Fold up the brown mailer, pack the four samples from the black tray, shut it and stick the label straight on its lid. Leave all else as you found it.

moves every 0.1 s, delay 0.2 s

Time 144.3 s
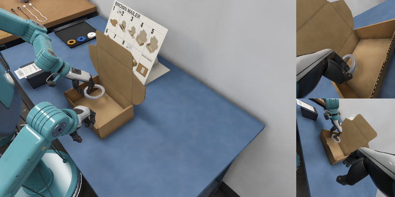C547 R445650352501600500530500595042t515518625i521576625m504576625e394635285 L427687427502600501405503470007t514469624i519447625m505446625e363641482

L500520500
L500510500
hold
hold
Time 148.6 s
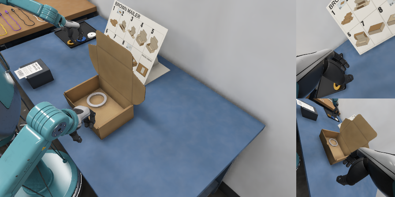C547 R445650352501600500530500595042t515518625i521576625m504576625e394635285 L396677532501600502447502415024t515473624i521434625m504434626e313607520

L493506551501491499500e504498501
L494506545500492500500e505502500
L495506536500493500500e507504500
L496504527501495500500
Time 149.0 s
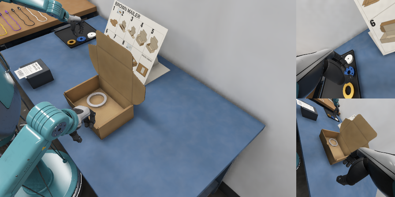C547 R445650352501600500530500595042t515518625i521576625m504576625e394635285 L392681556501600502460502408024t515473624i521434625m504434626e314607520

L498502515501497500500
hold
hold
hold
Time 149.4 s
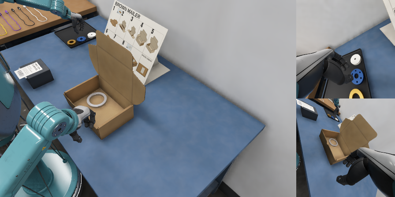C547 R445650352501600500530500595042t515518625i521576625m504576625e394635285 L392681561501600502464502407024t515473624i521434625m504434626e315608520

hold
Lt500506500i500494500m500494500
Lt500511500i500489500m500488500
Lt500516500i500485500m500484500
Lt500517500i500483500m500483500
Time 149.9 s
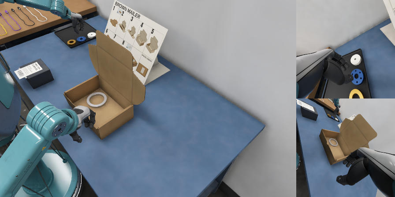C547 R445650352501600500530500595042t515518625i521576625m504576625e395635285 L392681561501600503464503407031t515476624i521430625m504430626e315608520

Lt500514500i500486500m500487500
Li500492500
hold
hold
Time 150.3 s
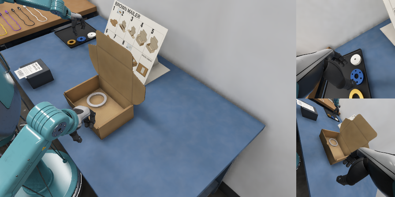C547 R445650352501600500530500595042t515518625i521576625m504576625e395635285 L392681561501600503464503407069t515495625i521411626m504411626e315608520

L500503500
L500508500
L500514500
L500519501
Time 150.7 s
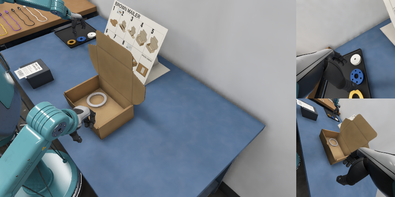C547 R445650352501600500530500595042t515518625i521576625m504576625e395635285 L392683561501600503464503407072t515497625i521409626m504409626e316608520

L501522501
L500522500
L500520499
L500515500
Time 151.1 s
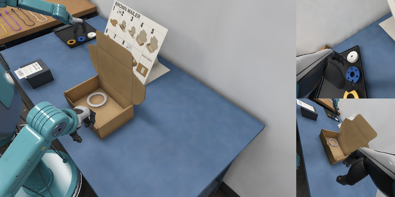C547 R445650352501600500530500595042t515518625i521576625m504576625e394635285 L392691561501600502464502407072t515497625i521409626m504409626e318613519

L500509500
hold
hold
L500502500
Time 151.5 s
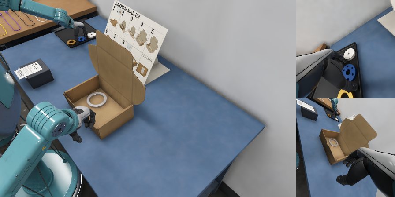C547 R445650352501600500530500595042t515518625i521576625m504576625e394635285 L392695561501600502464502407073t515498624i521409626m504409626e319615518

hold
Lt500497500i500502500m500503500
Lt500495500i500504500m500505500
Li500504500
Lt500495500i500504500m500505500
Lt500495500i500504500m500505500
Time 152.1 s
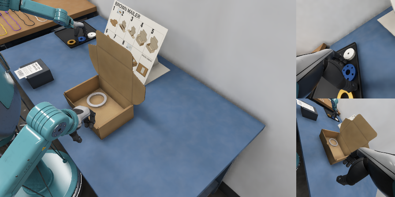C547 R445650352501600500530500595042t515518625i521576625m504576625e394635285 L392695561501600502464502407068t515497624i521413626m504414626e320615518

Lt500494500i500504500m500505500
Lt500494500i500504500m500505500
Lt500494500i500505500m500506500
Lt500494501i500505500m500506500
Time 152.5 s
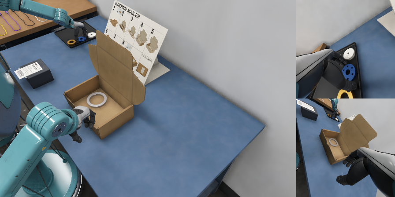C547 R445650352501600500530500595042t515518625i521576625m504576625e394635285 L392695561501600502464502407060t515494624i521418626m504420626e320615518

Lt500494501i500505500m500506500
Lt500494500i500505500m500506500
Lt500500499i500505500m500501500
Lt500501500i500506500m500500499
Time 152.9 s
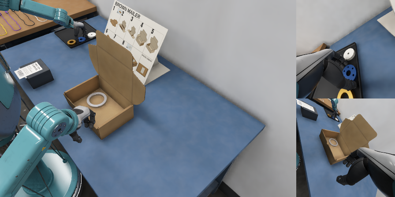C547 R445650352501600500530500595042t515518625i521576625m504576625e394635285 L392695561501600502464502407052t515493625i521424626m504426626e320615518

Lt500498500i500501500m500502499
Lt501489500i500504499m500505499
Lt501481499i500509498m500507499
L499496500t501476498i499512497m500507498
L499485500m500507498
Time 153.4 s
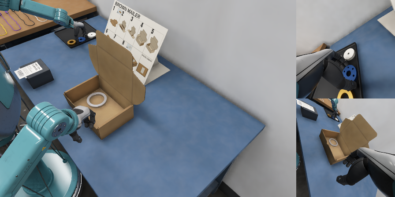C547 R445650352501600500530500595042t515518625i521576625m504576625e394635285 L392695561501600502464502407050t515493624i521428625m504428625e320615518

L501470496501502500500t501477497i499513497m500509497
L503458487500505500500
L505461473500511500500
L507475459500517500500
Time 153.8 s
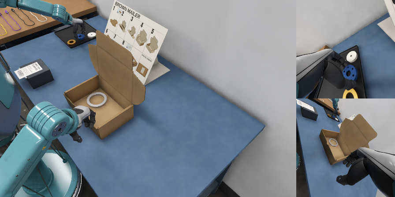C547 R445650352501600500530500595042t515518625i521576625m504576625e395635285 L392684559501600503461503408048t515491624i521428625m503428625e315609520

L509487450500521500500
L510492446499522500500
L510493445499522500500
L510494446499522500500
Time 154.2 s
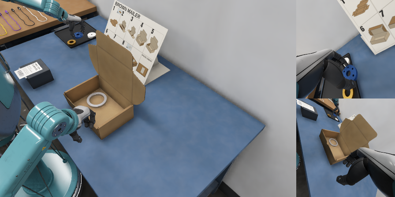C547 R445650352501600500530500595042t515518625i521576625m504576625e395635285 L396677540502600503437503422048t515491624i521428625m503428625e310604521

L510494446499522500500e502497501
L510494445499522500500
L510493446500522500500
L510494446500523500500
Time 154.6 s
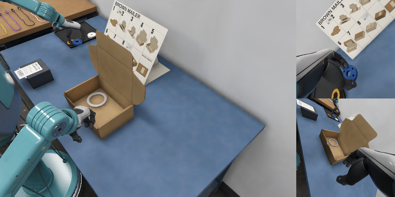C547 R445650352501600500530500595042t515518625i521576625m504576625e394635285 L400674517503600502416503446048t515491624i521428625m503428625e311603521

L510494446499523500500
L510494446499522500500
L510494446500522500500
L510494446500522500500
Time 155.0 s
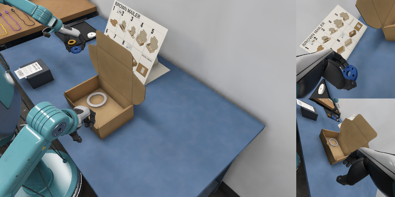C547 R445650352501600500530500595042t515518625i521576625m504576625e394635285 L404671494503600501403503476048t515491624i521428625m503428625e315608520

L510494446499521501500
L511494446499520501500t500478498m501509498
L514496447500518500500e535518491
L518498448500514500500e540520486
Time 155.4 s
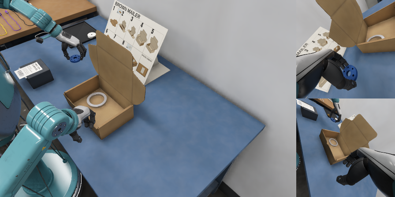C547 R445650352501600500530500595042t515518625i521576625m504576625e394635285 L409669471502600500400502507048t515491624i521428625m504428625e325615518

L521500449500509500500e544522481
L523502450499506500500
L525502451499504500500
L525502451500504500500
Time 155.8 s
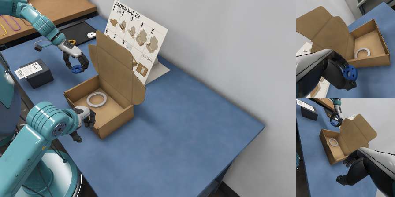C547 R445650352501600500530500595042t515518625i521576625m504576625e395635285 L417669450502600499403502522048t514491624i521428625m504428626e343624510

L525502450500504499500
L525503450500504499500
L524503452500504500500
L524502454500504500500e533503464
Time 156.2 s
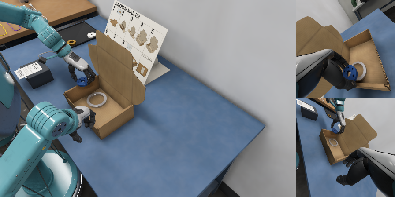C547 R445650352501600500530500595042t515518625i521576625m504576625e395635285 L428670429502600499404502528048t514491624i521428625m504428626e361631495

L521502459500503499500e528500467
L518501465500502499500
L512501476
L506500489499501500500
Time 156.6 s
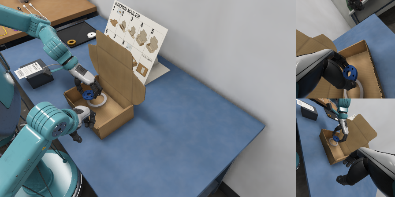C547 R445650352501600500530500595042t515518625i521576625m504576625e395635285 L437671410502600500405502533048t514491624i521428625m504428626e373632481

hold
hold
L499500500500500499500
hold
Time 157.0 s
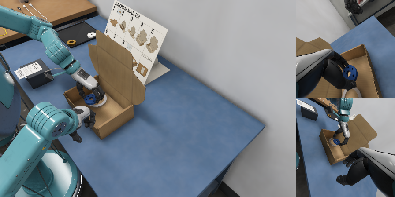C547 R445650353501600500530500595042t515518625i521576625m504576625e394635285 L438671408502600499406502533048t514491624i521428625m504428626e375632478

L500500500
L500501500
L500509500
L500519500
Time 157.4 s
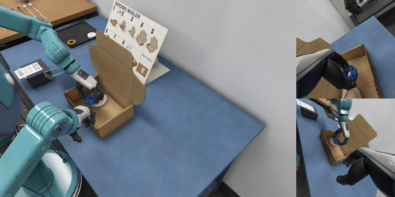C547 R445650352501600500530500595042t515518625i521576625m504576625e394635285 L438672408503600499406503533048t514491624i521428625m504428626e374632478

L500529500
L500535500
L500538500
L500536500
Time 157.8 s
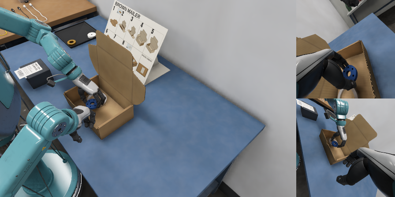C547 R445650352501600500530500595042t515518625i521576625m504576625e394635285 L438682408503600499406503533048t514491624i521428625m504428626e371637477

L499529500
L500520500e498504497
L500511500
hold
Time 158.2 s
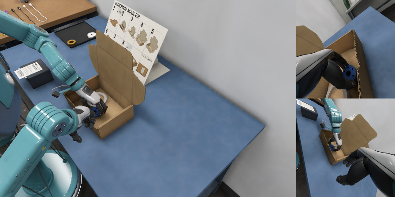C547 R445650352501600500530500595042t515518625i521576625m504576625e394635285 L438695408503600499406503533048t514491624i521428625m504428626e369640474

Li500511498m501509497
hold
hold
Lt500488500i500506499m500505499
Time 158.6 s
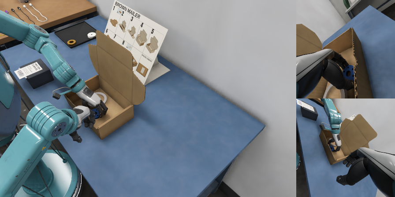C547 R445650352501600500530500595042t515518625i521576625m504576625e395635285 L438695408503600499406503533048t514492624i521428625m504428626e369640474

L500501500t499500500i499500500m499500500
Lt500501500i499499500m500499500
Lt500501500i500498500m500498500
Lt500502500i500498500m500498500
Lt500503500i500498500m500498500
Lt501508500i500488500m500488500
Lt501508500i500488500m500488500
Lm500491499
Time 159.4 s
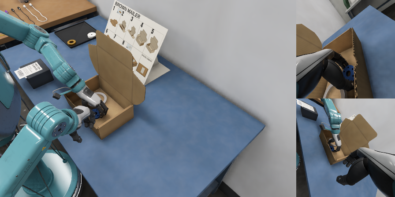C547 R445650352501600500530500595042t515518625i521576625m504576625e395635285 L438695408503600499406503533055t514495624i521424626m504424626e369640474

Lt501504499
Lt501502500
L500500500t501501500
L500492500t501499500
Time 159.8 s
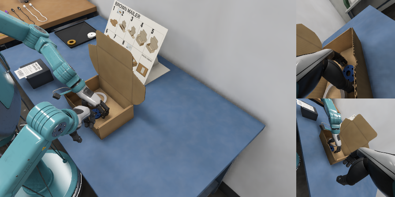C547 R445650352501600500530500595042t515518625i521576625m504576625e395635285 L438696408503600499406503533074t515502624i521413626m504413625e369640474

L500479500
L500464500t500497500
L499454500t499496500
L495451508500498500500t499495500
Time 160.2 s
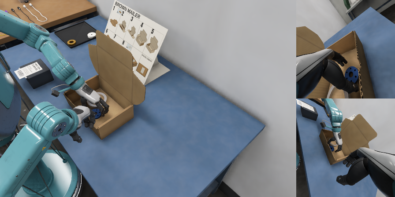C547 R445650352501600500530500595042t515518625i521576625m504576625e395635285 L438688408503600499406503533072t516500624i521413626m504413625e370638476

L488457520500495501500t500495500e500485522
L480471532500491501500t500496500e489490528
L475485541500488500500e477497531
L471496545500486500500e469501532
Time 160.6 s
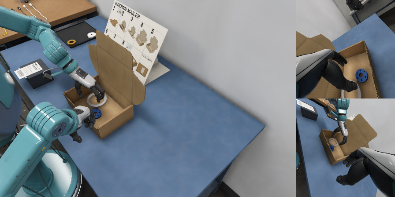C547 R445650352501600500530500595042t515518625i521576625m504576625e394635285 L434670416503600499404503527067t515495624i521413626m504413625e370633484

L470499547500486501500
L470500547501486501500
L470499547501486501500
L472499547500486501500
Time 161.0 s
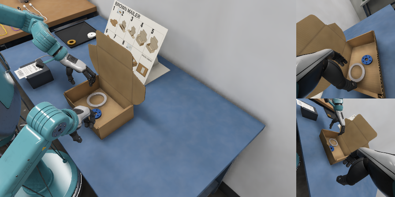C547 R445650352501600500530500595042t515518625i521576625m504576625e394635285 L421669435503600500400503507066t515494624i521413626m504413625e355633498

L475500549500486500500
L480502551500486500500e462482526
L487504553501486501500e466479523
L494505554500486501500e470479518
